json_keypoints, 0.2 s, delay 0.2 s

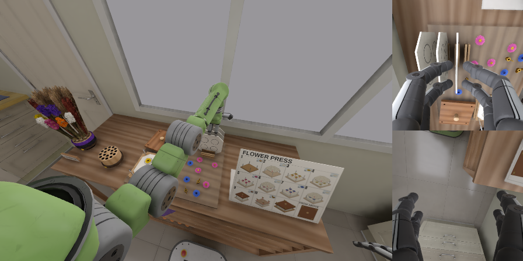R 237 -553 153, 0 0 -100, 98 22 0, 126, tips 18 -74 147, 18 74 147, -18 74 147, -18 -74 147. L 671 59 213, -4 0 -100, -100 1 4, 16, tips 18 16 146, 18 -16 147, -18 -16 146, -18 15 147. Base. Camera 113 18 762, 69 18 -70, 25 -97 0
{"right": {"points": [236.7, -553.4, 272.5, 165.4, -569.4, 152.5, 307.9, -537.2, 152.5], "thumb": [18.4, -73.8, 146.7], "index": [18.4, 73.7, 146.7], "middle": [-18.4, 73.7, 146.7], "ring": [-18.4, -73.7, 146.7]}, "left": {"points": [676.4, 59.5, 332.7, 653.4, 59.4, 213.6, 689.0, 59.1, 212.1], "thumb": [18.4, 15.8, 146.5], "index": [18.4, -15.8, 146.6], "middle": [-18.4, -15.9, 146.3], "ring": [-18.4, 15.4, 146.5]}, "base": [0.0, 0.0, 0.000]}

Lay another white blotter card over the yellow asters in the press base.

{"right": {"points": [236.8, -552.9, 272.7, 165.4, -569.1, 152.7, 308.0, -536.9, 152.6], "middle": [-18.4, 73.6, 146.7], "ring": [-18.4, -73.6, 146.7]}, "left": {"points": [676.4, 61.8, 333.3, 653.3, 61.8, 214.1, 689.3, 61.5, 212.6], "thumb": [18.4, 15.8, 146.1], "index": [18.4, -16.3, 146.7], "middle": [-18.4, -16.3, 146.4], "ring": [-18.4, 15.9, 146.7]}, "base": [0.1, 0.2, 0.000]}
